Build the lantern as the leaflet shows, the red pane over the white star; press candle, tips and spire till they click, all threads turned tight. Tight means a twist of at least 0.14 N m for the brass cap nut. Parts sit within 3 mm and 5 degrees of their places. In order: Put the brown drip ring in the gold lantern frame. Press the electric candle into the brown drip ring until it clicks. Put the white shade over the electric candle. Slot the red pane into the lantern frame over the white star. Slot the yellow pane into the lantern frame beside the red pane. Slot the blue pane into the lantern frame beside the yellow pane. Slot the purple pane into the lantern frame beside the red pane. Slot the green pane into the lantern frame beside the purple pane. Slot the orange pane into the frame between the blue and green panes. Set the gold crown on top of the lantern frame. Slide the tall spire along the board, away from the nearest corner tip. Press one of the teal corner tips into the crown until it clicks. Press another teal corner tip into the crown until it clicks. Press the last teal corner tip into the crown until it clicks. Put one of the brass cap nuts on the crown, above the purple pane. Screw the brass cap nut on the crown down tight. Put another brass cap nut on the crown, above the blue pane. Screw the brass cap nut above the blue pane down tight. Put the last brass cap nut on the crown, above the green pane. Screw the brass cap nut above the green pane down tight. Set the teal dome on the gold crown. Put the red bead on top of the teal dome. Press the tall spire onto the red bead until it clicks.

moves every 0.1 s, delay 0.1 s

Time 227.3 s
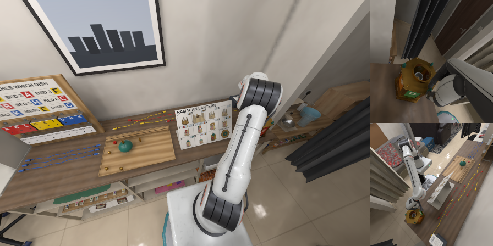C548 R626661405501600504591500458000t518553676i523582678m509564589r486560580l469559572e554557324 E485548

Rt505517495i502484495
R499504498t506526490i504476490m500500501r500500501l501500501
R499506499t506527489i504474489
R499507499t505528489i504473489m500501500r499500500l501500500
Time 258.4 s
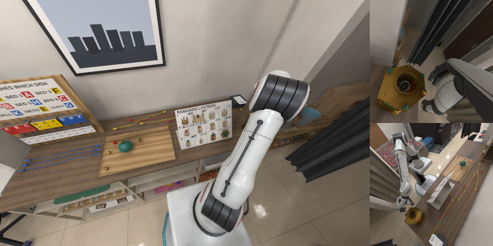C548 R640652391501600500598499482060t521525677i534610679m509603678r486557594l469555584e556548311 E485548

Rt500510500i500487500m500487500
Rt500511500i500486500m500494500
Rt500512500i500493500m500496500
Rt500505499i500494499
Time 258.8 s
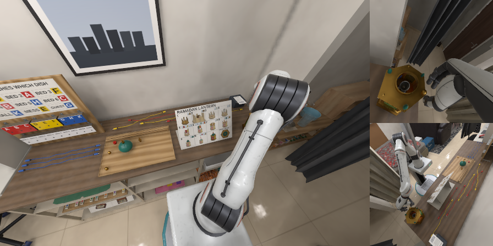C548 R640652391501600500598499482032t521538677i534592679m509590678r486557594l469555584e556548311 E485548

Ri500498499
Rt500504499i500495499m500497499r500500499
Rt500503500i500499500m500500499r500499500
Rt500503499i500499500m500498499r500500499
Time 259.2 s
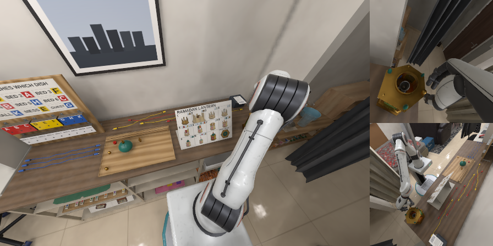C548 R640652391501600500598499482022t521544676i534587678m509587678r486557593l469555584e556548311 E485548

Rt500500501i500502500m500502500r500500501
Ri500501501m500501501
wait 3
R499511498
R499522497
